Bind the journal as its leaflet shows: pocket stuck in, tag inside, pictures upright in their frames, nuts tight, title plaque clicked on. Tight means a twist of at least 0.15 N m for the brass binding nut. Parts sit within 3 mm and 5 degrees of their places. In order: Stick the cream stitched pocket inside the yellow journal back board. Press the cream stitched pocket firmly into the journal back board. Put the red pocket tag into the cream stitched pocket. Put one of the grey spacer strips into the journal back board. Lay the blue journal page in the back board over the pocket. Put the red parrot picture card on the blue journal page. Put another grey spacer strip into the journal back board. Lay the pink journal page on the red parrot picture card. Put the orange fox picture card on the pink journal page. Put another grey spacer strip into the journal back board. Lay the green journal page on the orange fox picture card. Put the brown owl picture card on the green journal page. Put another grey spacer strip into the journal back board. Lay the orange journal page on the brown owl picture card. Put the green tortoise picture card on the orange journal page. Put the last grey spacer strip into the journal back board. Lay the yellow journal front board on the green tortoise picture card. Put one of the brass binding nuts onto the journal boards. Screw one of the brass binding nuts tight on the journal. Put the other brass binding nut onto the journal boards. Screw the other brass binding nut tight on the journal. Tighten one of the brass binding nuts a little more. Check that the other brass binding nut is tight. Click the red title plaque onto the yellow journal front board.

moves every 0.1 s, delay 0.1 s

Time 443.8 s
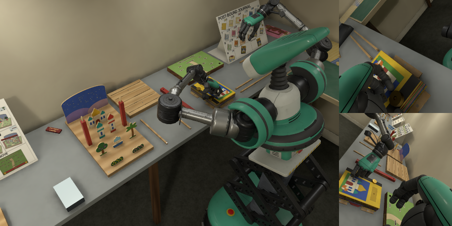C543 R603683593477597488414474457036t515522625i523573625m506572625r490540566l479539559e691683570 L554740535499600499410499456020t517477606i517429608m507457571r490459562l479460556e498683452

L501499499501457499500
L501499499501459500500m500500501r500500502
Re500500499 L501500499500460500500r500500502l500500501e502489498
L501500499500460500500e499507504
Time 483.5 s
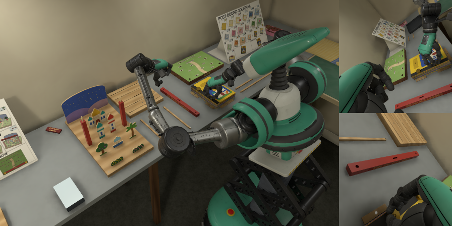C543 R555735533500600499405500530007t516537622i523551622m506568627r490541556l478541552e645681580 L493683499515597521443526422020t517478607i517429607m507457575r491460566l479461559e502681407

R499488505t499485502i501520502m500507499r500499506l501499504
R497489506500497500500i500518502m500503499r500500505l501499503
R491491511500493500500i500508501m500499500r500500503l501498503
R486494517500488500500r500500502l501499503
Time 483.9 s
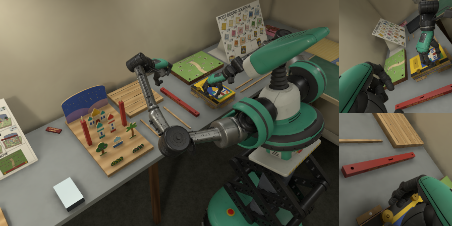C543 R554731535500600500405500530034t515524624i524570625m506575625r490540561l478540555e646680580 L493682500515597521443526422020t517478607i517429607m507457575r491460566l479461559e502680407

R482498521500485500500r500500502
R481500524500484500500i500500501r500500502e503503501
R480500524500483500500r500500502l500500501
R480500524500483500500r500500502l500500501
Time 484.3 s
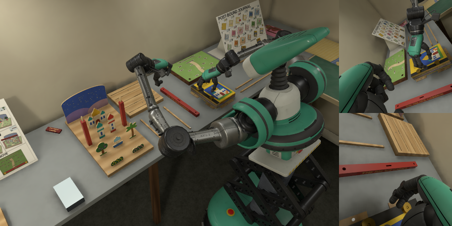C543 R548730543500600500401500511036t515521624i524572625m506573625r490540564l479539558e647681580 L493683499515597521443526422020t517478607i517429607m507457575r491460566l479461559e502680407

R481500522499484501500l500500501
R485501519499487501500
R491502512500492501500
R496503505501496500500
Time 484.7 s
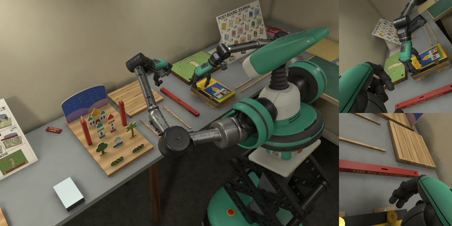C543 R540730552500600499401500489036t515521624i524572626m506573625r490540565l479539559e645684580 L493683499515597521443526422020t517478607i517429607m507457575r491460566l479461559e502680407

hold
hold
hold
R500504501
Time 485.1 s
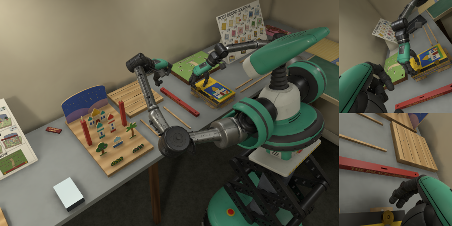C543 R539730553500600500401500486036t515521624i524572626m506573625r490540565l479539559e644685580 L493683499515597521443526422020t517478607i517429607m507457575r491460566l479461559e502680407

R500508501
R500511500
R500511500
R500509500
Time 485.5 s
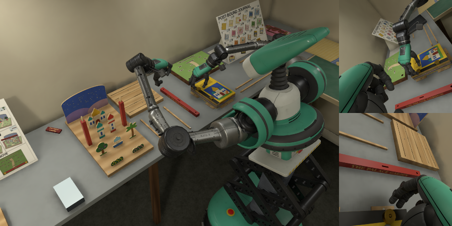C543 R539733553500600500401500486036t515521624i524572626m506573625r490540565l479539559e644686580 L493683499515597521443526422020t517478607i517429607m507457575r491460566l479461559e502680407

R500506500
hold
hold
hold
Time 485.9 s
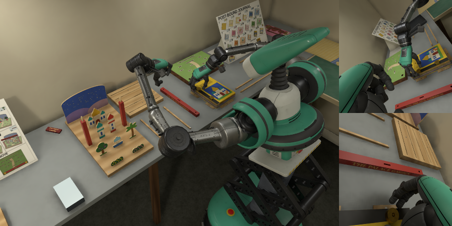C543 R539736553500600500401500486036t515521624i524572626m506573625r490540565l479539559e644687580 L493682499515597521443526422020t517478607i517429607m507457575r491460566l479461559e502680407

Rt500502501i500496500m500497500
Rt500508501i500490500m500491500
Rt500512500i500487500m500488500
Rt501513499i500493499m500500499
Rt501508499i499495499
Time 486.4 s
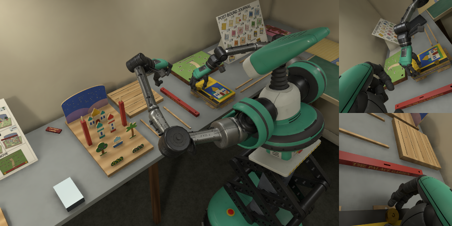C543 R539735553500600500401500486026t514525625i524563626m507569627r490540565l479539559e644687580 L493683499515597521443526422020t517478607i517429607m507457575r491460566l479461559e502680407

R501502501t501503499m499495498
Rt502515495i498491497m499487497r500500499l500501499
Rt503529488i497483494m499481494r500500497l500501498
Rt505537482i496478491m499481492l501500497
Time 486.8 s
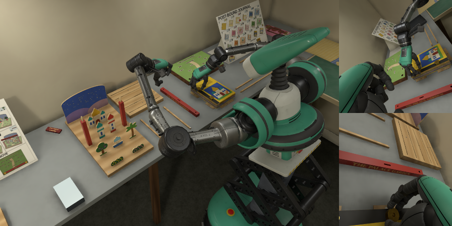C543 R539735553500600500401500486019t515530625i524561626m506567625r490540565l479539559e644687580 L493683499515597521443526422020t517478607i517429607m507457575r491460566l479461559e502681407

Ri497480491r500500497l501501497
R500502501t504535484i497480492m500484493r500500497
Rt503533485i497482492l500500498
R500502502500501500500t503530487i496489496m501484493r500500497l500500498
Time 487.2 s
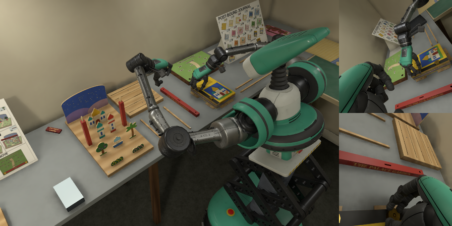C543 R539736553500600500401500485011t515533624i525555624m505563625r490540561l479540555e644687580 L493682499515597521443526422020t517478607i517429607m507457575r491460566l479461559e502680407

R500502503500506500500t502525489i498491496m501487494l500500498e501495500
R499502503500513500500t501518493i499494498m500490496r500501497l500501498
R499502503500525500500l500501498
R499502503500535500500m499489496
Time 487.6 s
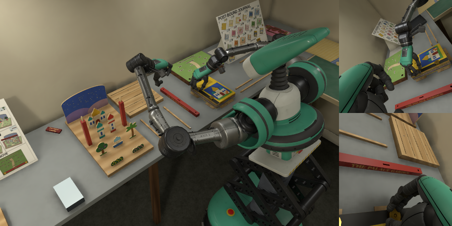C543 R539736552500600500400500493012t514533624i523556624m506564625r491541558l479540553e644685580 L493683499515597521443526422020t517478607i517429607m507457575r491460566l479461559e502681407

R499502503500540500500t504521493m500488495r499501499l500501499
R499502504501542500500t505523491i498493497m500486494l500501499
R499502504501542499500t505524491m500485494r499501499e473491493
R500502504500542499500t506524491i498492497m499484494r500501499e469491491
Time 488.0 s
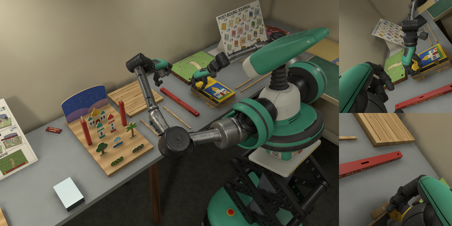C543 R538736552499600500409500542012t512533623i523555624m506565625r490542557l478542551e639683579 L493683499515597521443526422020t517478607i517429607m507457575r491460566l479461559e502681407

R500502504500543499500t507525490m499483493e467493489
R501502505501542500500e467497488
R502501504501535499500
R503501504501527499500
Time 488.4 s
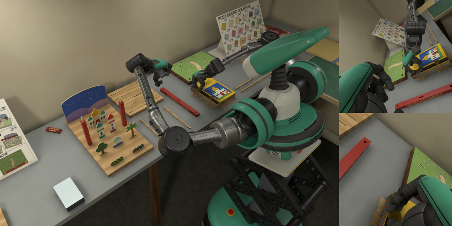C543 R537736552499600500446500584011t512533623i523554624m506565625r490542556l478542551e626680575 L493683499515597521443526422020t517478607i517429607m507457575r491460566l479461559e502680407

R503501503500516499500t507524492i499494498
hold
R504502503t508523492i499496498
Rt508521492m499485494
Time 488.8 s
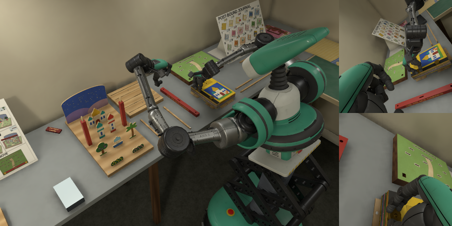C543 R537736553499600500467500594011t511533624i524553624m507565625r490542556l478542551e620681572 L493683499515597521443526422020t517478607i517429607m507457575r491460566l479461559e502680407

Rt508520493i498498499m499486494
Rt504510498i499498500m499493498
R504501503t499500500i500499500m500499500
R504500503t499499500i500500499m500501500
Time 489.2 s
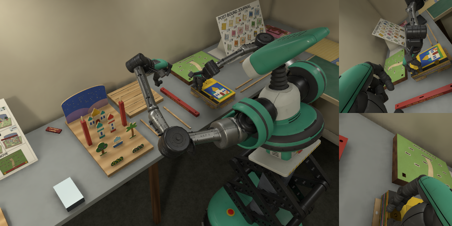C543 R537736553500600500467500594012t512533624i524554625m507566625r490542556l478542551e620681572 L493683499515597521443526422020t517478607i517429607m507457575r491460566l479461559e502680407

Rt500499500i500501500m500501500
R503496502t500498500i500502500m500502500
R503491502t500498500i499502500m500503500
R502487501500501500500t501492500i500511500m500508500r500500503l500499503
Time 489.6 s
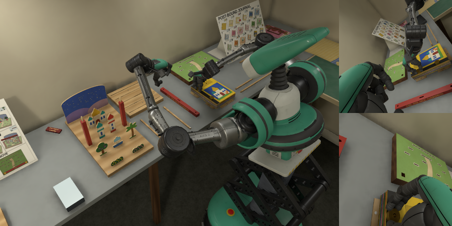C543 R538735553500600500468500595018t512530624i525558625m507567626r490542556l478542551e620680572 L493683499515597521443526422020t517478607i517429607m507457575r491460566l479461559e502680407

R501487500t502491500i499516500r500499504
R500490500t503493500i500512501m499504500r500497504l501498506
R500494500m499499500r500499505l500499503
R500498500i500501500l500500503
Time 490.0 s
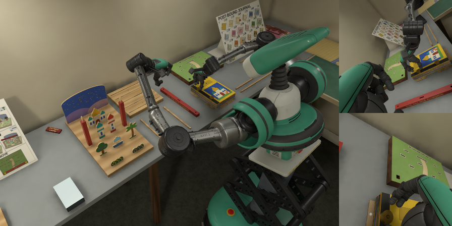C543 R538731553500600500469500595035t513522624i524569625m507575626r490542559l478541554e620679572 L493683499515597521443526422020t517478607i517429607m507457575r491460566l479461559e502680407

Rt501500500m500498500r500500504l500500502
Rr500500502
R501500499500499500500r500500502
R503500497500493500500l500500501
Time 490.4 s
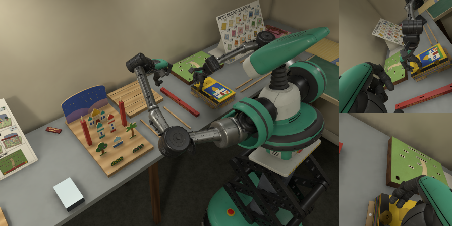C543 R538730553500600500469500595036t515521624i524572625m506573626r490540564l478540558e620679572 L493683499515597521443526422020t517478607i517429607m507457575r491460566l479461559e502680407

R506499493500485500500r500500501e514497506
R510499489500475500500e524497510
R513498486500469500500l501499501e530500512
R515499485500466500500e533503512
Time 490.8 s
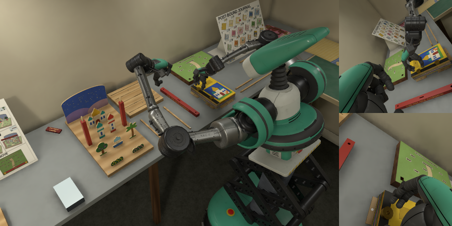C543 R540730551500600500451500587036t515521624i524572625m506573626r490541566l478540559e625678574 L493683499515597521443526422020t517478607i517429607m507457575r491460566l479461559e502680407

R514499484500465500500e534505511
R514499484499465500500e532505508
R514499484499465500500e532506507
R514501485499465500500e531507506
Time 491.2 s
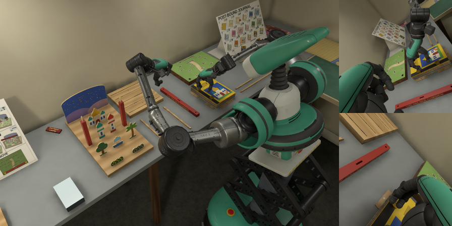C543 R546730545500600501416500554036t515521624i524572625m506573626r490540566l479539560e638679578 L493682499515597521443526422020t517478607i517429607m507457575r491460566l479461559e502680407

R514501485499465500500
R514502485499466500500
R514502485499467500500
R511501487499471500500
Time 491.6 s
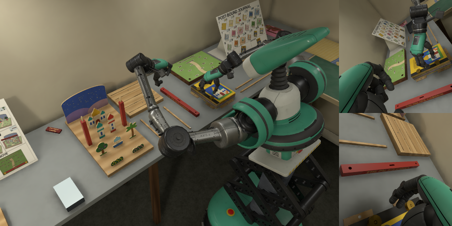C543 R551730538500600500400500508036t515521624i524572625m506573626r490540566l479539560e649682580 L493683499515597521443526422020t517478607i517429607m507457575r491460566l479461559e502680407

R508500490499478500500
R505501495499488500500
hold
R500500500500499500500
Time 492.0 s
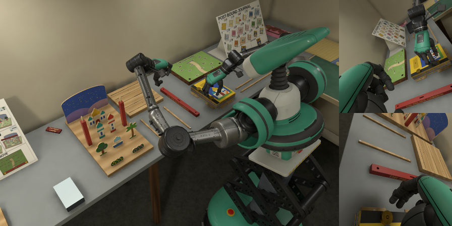C543 R555731534499600500403500477036t515521624i524572625m506573626r490540566l479539560e653685580 L493683499515597521443526422020t517478607i517429607m507457575r491460566l479461559e502680407

hold
hold
R500504500
R500508499
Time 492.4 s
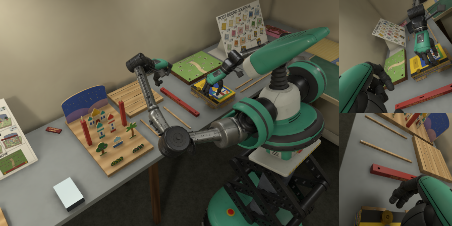C543 R555731534499600500403499476036t515521624i524572625m506573626r490540566l479539560e653685580 L493683499515597521443526422020t517478607i517429607m507457575r491460566l479461559e502680407

R500511499e499501500
R500511499
R500509500
R501506500
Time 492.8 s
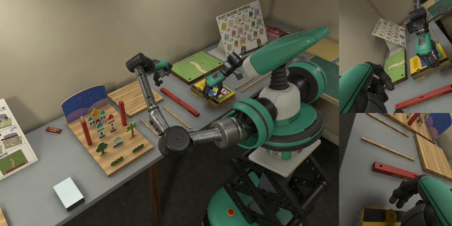C543 R555734534500600500403500476036t515521624i524572625m506573626r490540566l479539560e653686580 L493683499515597521443526422020t517478607i517429607m507457575r491460566l479461559e502680407

hold
hold
R500502500
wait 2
Rt500505500i500495500m500494499
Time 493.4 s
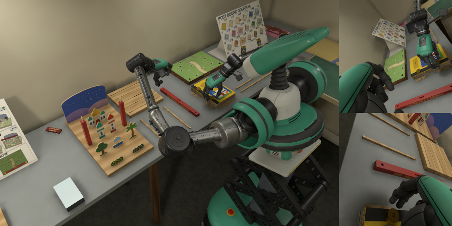C543 R555736534500600500403500476036t515521624i524572625m506573626r490540566l479539560e653686580 L493683499515597521443526422020t517478607i517429607m507457575r491460566l479461559e502680407

R500501501t500510500i500489500m500488499
Rt500511500i500489500m500488500
R500502501t500512500i499495500m500496500
Rt500504500i499495500m500502500
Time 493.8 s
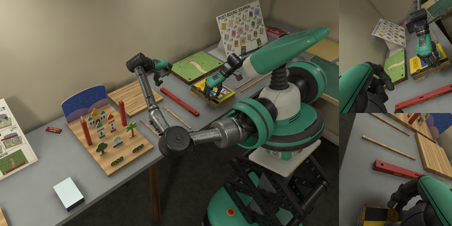C543 R555735534500600500403500476019t515528625i524562625m506563626r490540566l479539560e653686580 L493683499515597521443526422020t517478607i517429607m507457575r491460566l479461559e502680407

R501502500500501500500t501507498i499497499m500495498
R500503500500506500500t502520493i498489496m499487495r500500498l500500498
R500502500500513500500t504531486i497484493m499481491r500500497
R500502500500524500500t505533485i497484494l501500497
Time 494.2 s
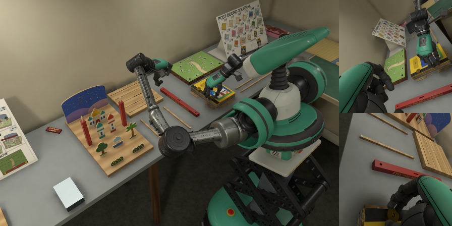C543 R555736534500600500402500481016t514530624i524560625m506563625r490540565l479539559e653686580 L493683499515597521443526422020t517478607i517429607m507457575r491460566l479461559e502680407

R499502500500534500500t506535484i497483493m499480491r500500497
R499501501500540500500t503534484m499479490r500500497l501501497e478493498
R499501503500542500500t501532485m500478490r500500497
R499502504501542500500t502530486i499493497m501477489r500500497l500500498
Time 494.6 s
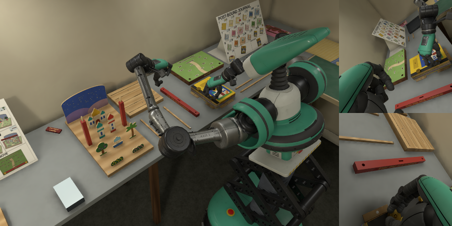C543 R554735533500600499403500526006t517537622i522552622m504564626r490540561l479540555e647685580 L493682499515597521443526422020t517478607i517429607m507457575r491460566l479461559e502680407

R500503505501542499500t502524488i499492497m499478490r500500497l500500498e460496492
R500503505501542499500t503521491i499496499m494479491l500500498e459495490
R501503505501541500500t505517493i500499500m494481492r500501498l500501498e461496488
R502503505501536500500t507514495i500503502m495482493e468495488
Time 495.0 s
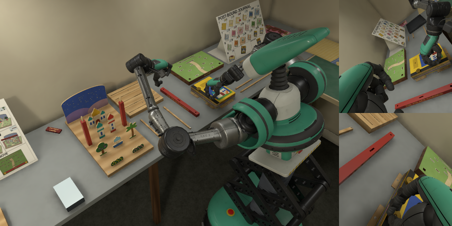C543 R553735533500600499432500574002t512539622i522547621m510565627r491540558l479540553e632682577 L493683499515597521443526422020t517478607i517429607m507457575r491460566l479461559e502680407

R503504505501528499500t509511497i501506503m496484493l500501499e476489489
R504504504501516499500t509508498i501507503m497485494r499501499l500501499e486489492
R504504504501507499500t509506498i501508503m498486494
Rt506504499m499486495r499501499
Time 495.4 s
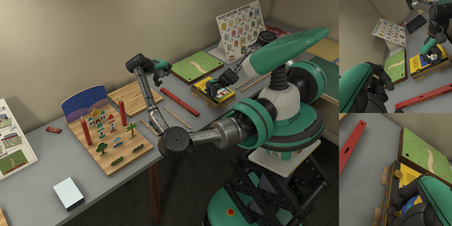C543 R553735533499600500458500591003t515539622i522549622m506567628r490541557l478541551e622679573 L493683499515597521443526422020t517478607i517429607m507457575r491460566l479461559e502681407

Rt506504499r500502499
Rt504508498i500499500m500488495
Rt501505499i499498499m500495498r500501500
Rt499501500i500499500m500501501r500499500
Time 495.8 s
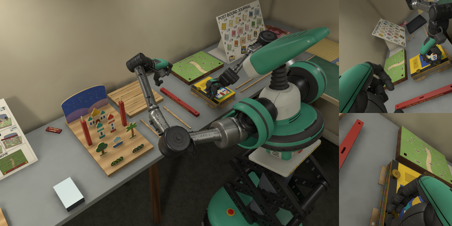C543 R554735534499600500459499591006t519537623i523554624m506563626r490543556l478541551e622678573 L493683499515597521443526422020t517478607i517429607m507457575r491460566l479461559e502681407

R502504501t499500500i500500499m500503501
R502503501t499498500i500501500m500503500r500499500
R502500501t499497500i499502500m500503500
R502494501t499496500i500503500m499503500e501490498
R502489501t498487501i501514501m500507499r500500503l500499503e502484497
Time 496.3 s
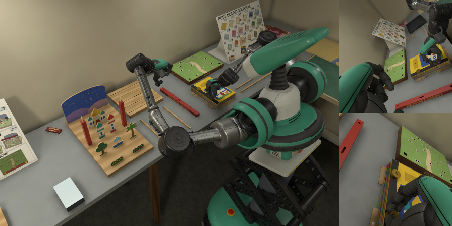C543 R554735534499600500459500591009t518537622i523555624m506566627r490542556l478541551e622678573 L493683499515597521443526422020t517478607i517429607m507457575r491460566l479461559e502681407

R501487500t498486502i500517501r500499504e503485498
R501490500t498490501i500512501m501504499r500497505l501498506e502490498
R500495500m501501499r500499506l500500504e501494499
Rl500500503
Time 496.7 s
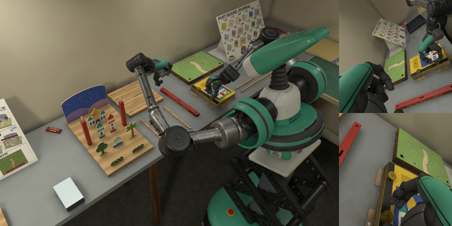C543 R554730534500600500459500591034t516523624i524571625m506573626r490540560l478540555e623673572 L493682499515597521443526422020t517478607i517429607m507457575r491460566l479461559e502680407

Rt499499500r500501503l500500502
Rr500500502l501499502
Rm500499500 Lt500501500i500498500
R502499501500499500500 L499501501
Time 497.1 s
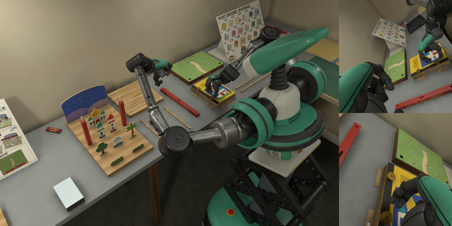C543 R554730534500600500460500591036t515522624i524572625m506573625r490540565l479539559e623672572 L493682499515597521443526422020t517478607i517429607m507457575r491460566l479461559e502681407

R503497504500497500500l500500501 L496502505500499500500
R508492510500493501500 L490505512499497502500
R514486516501487502500 L483508520498495504500
R522480524501481504500 L475511529497492506500
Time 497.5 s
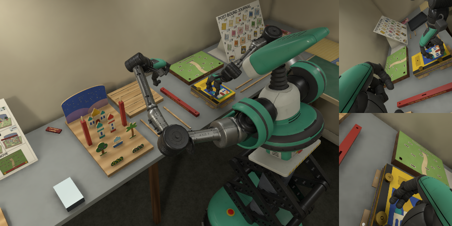C543 R556728537499600500453499588035t515522624i524572625m506572625r490540566l479539560e627672573 L490684502513597521445524420022t517479607i517427607m507457575r491460566l479461559e501680409

R527476530501477504500 L469514536497491508500
R530473534501474504500e589507507 L466516540496490509500
R530472534502473504500 L464516541496489509500
R530471535502472505500 L463516540497489510500e495490536
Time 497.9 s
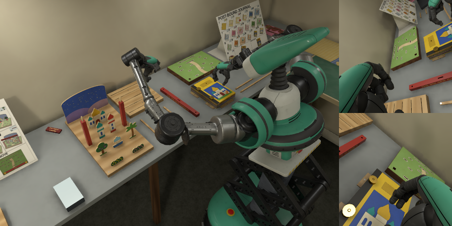C543 R567718549493600501427494568035t515522624i524572625m506572625r490540566l479539560e655673579 L477690517501599516454515413022t517479607i517427607m507457575r491460566l479461559e498678420

R531472535501472504500 L463517540497489510500e498490538
R531472536501472504500 L464515540497489510500e500491541
R531471536501472505500 L465515539497489509500e502493544
R531472537501471505500 L470514534498491508500
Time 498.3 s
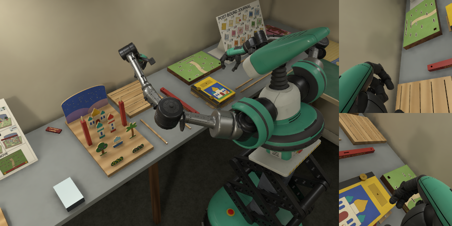C543 R579707563486599499407488535035t515522624i524572625m506572625r490540566l479539560e687680571 L461696533487599510466505406022t517479607i517427607m507457575r491460566l479461559e497674436

R531471537502471505500 L476511526498493507500
R530471535502472505500 L485507516499495505500
R530471535501472505500 L492503508
R529472534501472504500 L497500503
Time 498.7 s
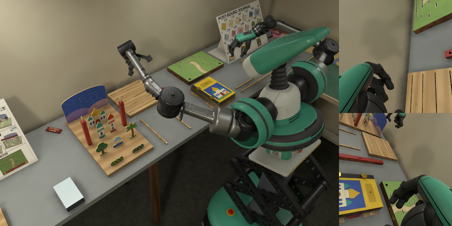C543 R591695577480598495402480497035t515522624i524572625m506572625r490540566l479539560e699685564 L452700542479598506474500403022t517479607i517427607m507457575r491460566l479461559e499673450

R527474532502473504500 L499499501
R523478527501477503500
R518483521501482502500
R511490513501489500500
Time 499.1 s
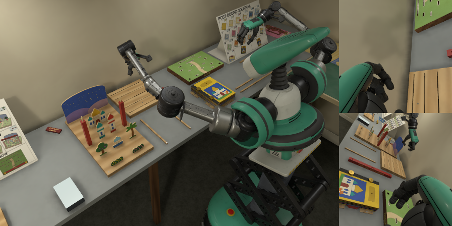C543 R602684590476596490410474465035t515522624i524572625m506572625r490540566l479539560e696684566 L452700542478597506474500403022t517479607i517427607m507457575r491460566l479461559e499673451

R505495507501494499500
hold
hold
hold
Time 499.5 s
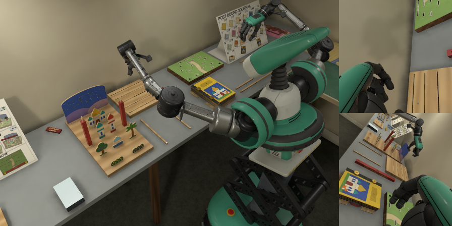C543 R604682592476597489413474457035t515522624i524572625m506572625r490540566l479539560e693683568 L452700542478597506474501403022t517479607i517427607m507457575r491460566l479461559e499673451

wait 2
B501505500
B502513500
B504523500
B505532500
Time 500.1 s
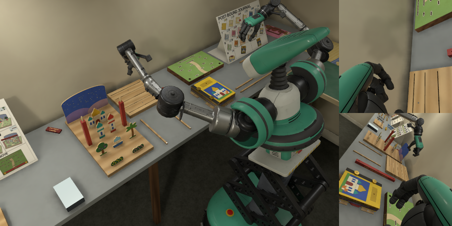C543 R603683592476597489413474458035t515522624i524572625m506572625r490540566l479539560e691683567 L451700542478597506474500403022t517479607i517427607m507457575r491460566l479461559e497673450

R498499498 B507541500
B508549500
B509556499
B510562499
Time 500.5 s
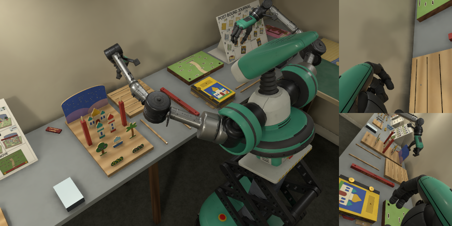C543 R588683583477597489413474458035t515522624i524572625m506572625r490540566l479539560e677683559 L437700533478597506474500403022t517479607i517427607m507457575r491460566l479461559e484673442

B511567500
B512570500
B512573499
B512574499
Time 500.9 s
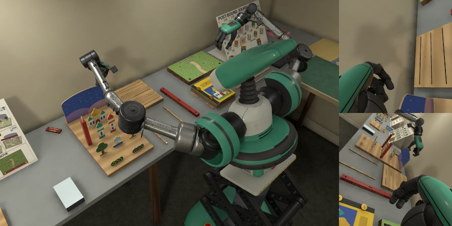C543 R565683569477597489413474458035t515522624i524572625m506572625r490540566l479539560e654683545 L414700519478597506474500403022t517479607i517427607m507457575r491460566l479461559e461673428

B512573500
B512571500
B511568500
B510564500
